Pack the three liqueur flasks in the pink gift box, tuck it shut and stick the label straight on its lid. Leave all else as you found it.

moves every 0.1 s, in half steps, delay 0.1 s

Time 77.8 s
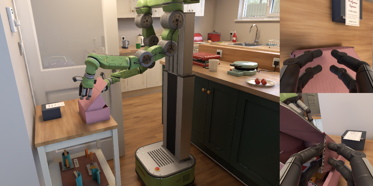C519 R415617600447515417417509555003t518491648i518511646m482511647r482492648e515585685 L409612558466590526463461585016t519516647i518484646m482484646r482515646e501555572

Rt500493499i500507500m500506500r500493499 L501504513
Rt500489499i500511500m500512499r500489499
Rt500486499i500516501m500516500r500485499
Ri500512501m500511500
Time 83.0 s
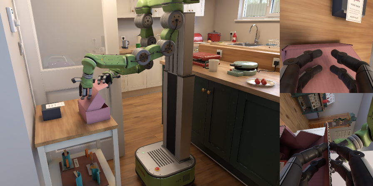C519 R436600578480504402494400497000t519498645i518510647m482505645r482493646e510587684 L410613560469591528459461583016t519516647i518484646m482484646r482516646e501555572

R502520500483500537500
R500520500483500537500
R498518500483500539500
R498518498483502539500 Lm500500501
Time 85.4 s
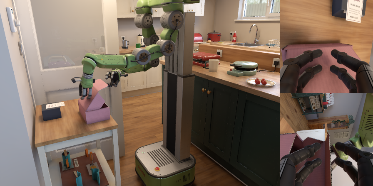C519 R448596588482508402492401493025t519483646i518524646m482526646r482483646e523585691 L410613560469591528459461583016t519516647i518484646m482484647r482516646e500555572

R494444480506488508500t500504500i500495500r500505500
R494452482504488511500t500504500i500495500r500505500
R495464487504492509500t500504500i500495500r500505500
R499480494501496504500t500504500i500495500r500505500
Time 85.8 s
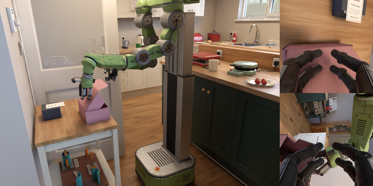C519 R446586584489512401497401488014t519488646i518518646m482526646r482489647e517585688 L410613560470591528459461583016t519516647i518484646m482484647r482516646e500555572

R502492498500498502500t500504500i500495500r500505500
Rt500504500i500495500r500505500 Lm500499500
R502500500t500504500i500495500r500504500
Rt500504500i500495500 Lm500499500
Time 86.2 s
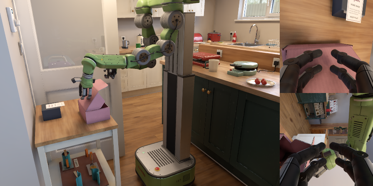C519 R446584584490512401499401488004t519493646i518513647m482526646r482494647e517585687 L410613560469591528459461583016t519516647i518484646m482484647r482516646e500555572

Ri500495500
Ri500495500 L502498500
Ri500495500 L500500498
Rt500504498i500494497m500494499r500506497 Lm500499500
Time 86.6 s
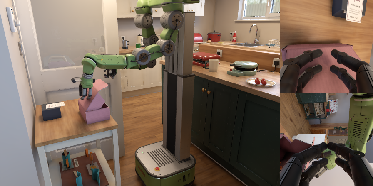C519 R446584584490512401499401488000t519495647i518509647m482526646r482496647e517585687 L410613560469591528459461583016t519516647i518484646m482484647r482516646e500555572

Rt500508497i500489495m500489498r500511495
Rt500504498i500495497m500495499r500505498
Rr500501500 Lm500501500
R500500498t500504498i500495498m500501500
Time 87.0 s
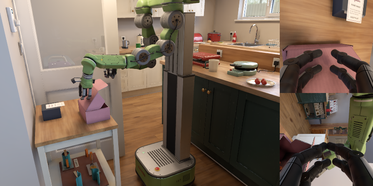C519 R446584584490512401499401488000t519496646i518508647m482519645r482503643e517585687 L409613560469591528459461583016t519516647i518484646m482483647r482516646e500554572

R496504491t500503499 L504498501
R491510484
R488516481i500495498
R489522483498500502500t500503498 L502500500
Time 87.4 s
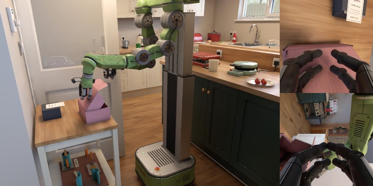C519 R445586581490512401499401488000t519495647i518508647m482520645r482502644e514586686 L410613560469591528459461583016t519516647i518484646m482485647r482516646e500555572

R496524491496500501500 Lm500499500
R500526500494500501500
R503526503492500500500
R503530503489500502500
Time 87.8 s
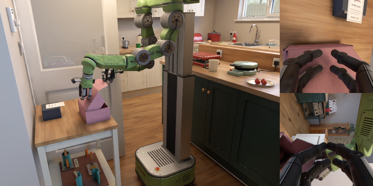C519 R443591579491508401499400492000t519495646i518508647m482520645r482503644e513586685 L410613559469591528459461583016t519516647i518484646m482485646r482516646e500555572

R502534502487500501500
R498538502485500501500
R494536499485500501500i500496498
R489536495489500502500
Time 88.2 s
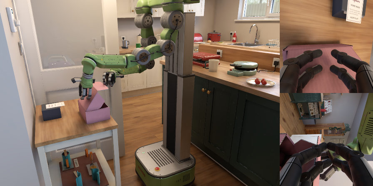C519 R444598580490499400500400501000t519495646i518508647m482520645r482504643e512587685 L410613559469591528459461583016t519516647i518484646m482485646r482516646e500554572

R487534493491500502500 Lm500498501
R483532492491500502500
R480528489t500502499
R478524489
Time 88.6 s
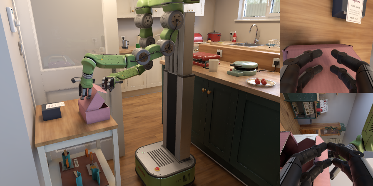C519 R441605579490493401501400507000t519495646i518508646m482520645r482504644e508588682 L409612559469591527459461583016t519516647i518484646m482485646r482516646e500554572

R480522489
R484518490502500500500 L505504503
R487514493506500499500 L507504504m500497501
R493512496511500498500 L509506504498498500500
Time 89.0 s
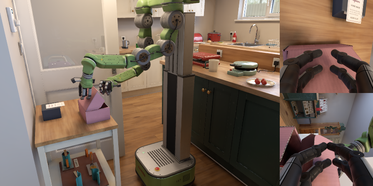C519 R437610576490493401501400506000t519495646i518508646m482520645r482503644e503588679 L410613559469591527459461583016t519516647i518484646m482485646r482516646e501555572

R498512498515500499500 L511508507
R502514500516500500500 L513508507496500501500
R506514501519500498500 L513508507496500501500m500496502
R506516501519500498500 L512510509494498499500
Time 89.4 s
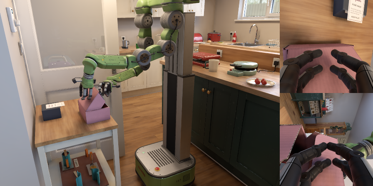C519 R436613576490504401500400496000t519495646i518508646m482520645r482503644e504588679 L411614560468591525459463583016t519516647i518484646m482486646r482516646e503556573

R508516502521500499500 L512510509494498499500m500495502
R508514502521500499500 L513512507494500499500
R508514502523500497500 L513514507494500499500
R508514500525498498500 L513514507494498499500
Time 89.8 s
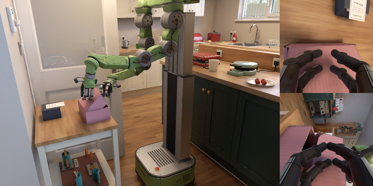C519 R438617577490519402498402481000t519495646i518508646m482520645r482504643e506588681 L412615561468592521459466585016t519516647i518484646m482485646r482516646e505558575

R508514500527498498500 L513514507494498499500m500495502
R508514500527500498500 L513514507494498499500m500494502e510518509
R508514500527500498500m500501501 L511514507494500499500
R508512500523500497500 L511514505496500499500
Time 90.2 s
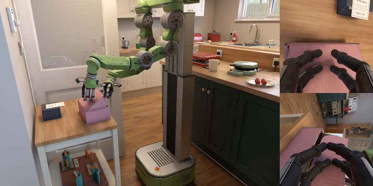C519 R440621577491537407497407463000t519495646i518508646m482518644r482502644e507587681 L414617562468593516458470586016t519516647i518484646m482485647r482516646e507561577

R507508497517500498500 L510512502496498499500
R505506497513500499500 L508510502
hold
hold
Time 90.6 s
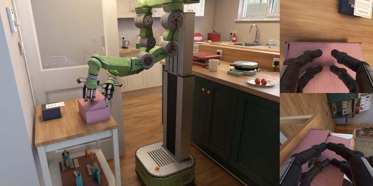C519 R441623578492547412496412453000t519495646i518508646m482517644r482501644e506587681 L414618562468594514457472586016t519516647i518484646m482485647r482516646e508562578

Lm500494501
hold
R504498501
R511494505 Lm500493502
R521492509 L506506501
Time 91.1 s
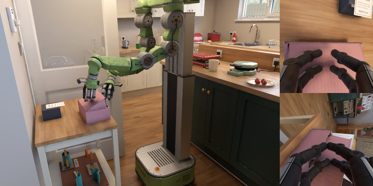C519 R442623578492547412496412453000t519495646i518508646m482517644r482501645e507587681 L414618562468594514457472586016t519516647i518484646m482485646r482516646e508562578

R532490513 L508506502498500500500
R531490515 L509512504494500501500
R522492511i500497498 L513520507492498500500m500493503
L515524507490498500500
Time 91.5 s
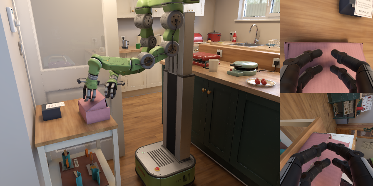C519 R447622581491548412496412453000t519495646i518508646m482520645r482501645e512586685 L415619563468594511457475587016t519516647i518484646m482484646r482516646e509563579

R504498501 L513524507488498499500m500493503
Rt500502499 L511526507488498499500
L507524504490498500500
L508522502492500500500
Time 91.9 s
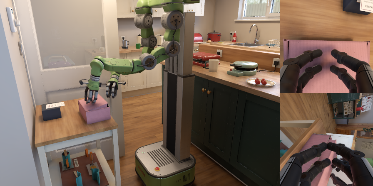C519 R448621581492547412496412453000t519495646i518508646m482520645r482501645e512586685 L416623564468595504456482588016t519516647i518484646m482483647r482516646e511565582

Rt500498500i500499501m500498501r500495502 L506516501
R502490500t500487500i500509501m500495501r500484502 L506510501498500502500m500494502
R502476500500502500500t500483500i500514501m500500501r500479502 L504500501
R487468503502508498500 L505486495498498500500
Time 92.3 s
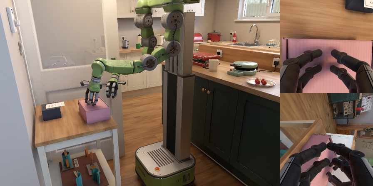C519 R447620581491547412496412453006t519489646i518511647m482517646r482494646e512586685 L417625564467594501456484588016t519516647i518484646m482483647r482516646e512566583

R458468503505520495500i500507500 L505464487496500499500m500495501
R432472501507530495500t500499500m500502500 L507454469494500499500m500501499
R418484502508534494500 L512462447494500499500m500505498
R412494500508536494500 L517476428494500499500
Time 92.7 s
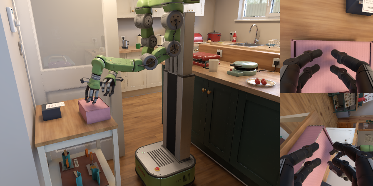C519 R437614581480551416486414451026t519478646i518521647m482520646r482480647e508585682 L418619559468595498455487588016t519516647i518484646m482479648r482516646e512564581

R408498499510538494500 L517484416494500499500m500504499
R408498499510540494500t500501501i500499500e455500463 L519492418
R408500499512540494500e452498460 L518494428496500499500
R408498499512538494500e449492455 L514494450496500499500
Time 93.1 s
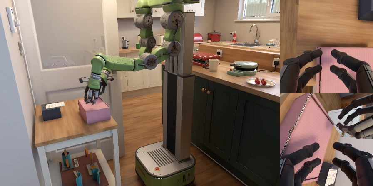C519 R417614581461558428468418452025t519479646i518521647m482520646r482480647e499585674 L422616542469595495455490589016t519516647i518484646m482484647r482516646e512563575

R408496499509538496500e445484453 L507496477
R407498501509540496500e442480450
R407500501510538494500e438476447
R408500499510538494500e433472442
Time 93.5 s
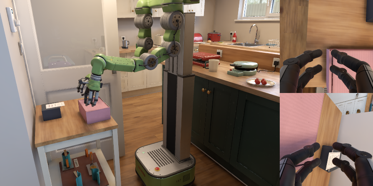C519 R396615581447564445452423457024t519480647i518520647m482520646r482480647e487581664 L423616537469595494455491589016t519516647i518484646m482484647r482516646e512563574

R408500499512538494500e430464439
R414506499512536494500e431460441
R424514499509532496500
R449520501505524497500
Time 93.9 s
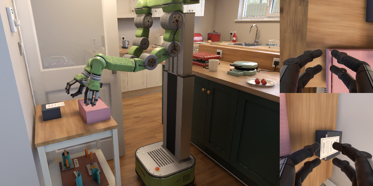C519 R377616581438570464439428466024t519480647i518520647m482520646r482480647e474574653 L423616537469595494455491589016t519516647i518484646m482484647r482516646e512563574

R477520503502512498500 L502496502
R497516503
hold
hold
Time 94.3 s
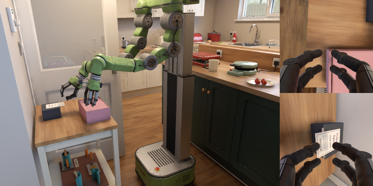C519 R371620581436571470436429470024t519480647i518520647m482520646r482480647e471572650 L423616537469595494455491589016t519516647i518484646m482484647r482516646e512563574

R502500502
hold
R498506500
R497516497
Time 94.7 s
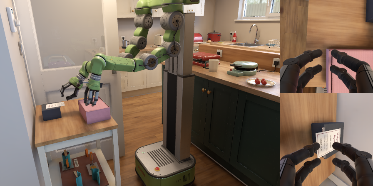C519 R371620582436571470436429470024t519480647i518520647m482520646r482480647e471572650 L423616537469595494455491589016t519516647i518484646m482484647r482516646e512563574

R495528497500502500500
R493536496
R493540496
R492534498
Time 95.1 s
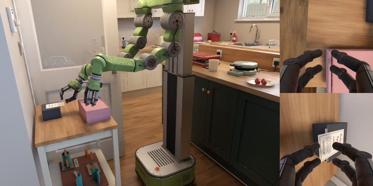C519 R370627580436571471436429471024t519480647i518520647m482520646r482480647e468570648 L423616537469595494455491589016t519516647i518484646m482484647r482516646e512563574

R492522498t500506500i500495500m500495500r500505500
R490510498
R489500495t500506500i500495500r500505500
R491496496t500506500i500494500m500495500r500506500
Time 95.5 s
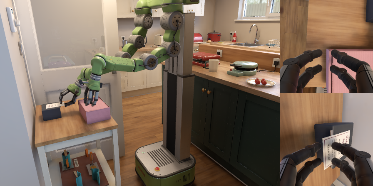C519 R367631579436571471436429471015t519485647i518516647m482516646r482484647e465568646 L423616537469595494455491589016t519516647i518484646m482484647r482516646e512563574

Rt500506500i500495500m500495500r500506500
Rt500506500i500494500r500506500
R502498502t500506500i500494500m500495500r500506500
R502496502t500505500i500494500m500495500r500506500
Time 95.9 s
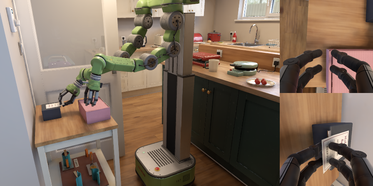C519 R366631579436571471436429471004t519491647i518511647m482512647r482490647e464567645 L423616537469595494455491589016t519516647i518484646m482484647r482516646e512563574

Ri500499499m500495500r500506500
Rt500504498i500494497m500496498r500504498
Rt500506496i500488494m500491495r500508495
Rt500509495i500483493m500486493r500512493
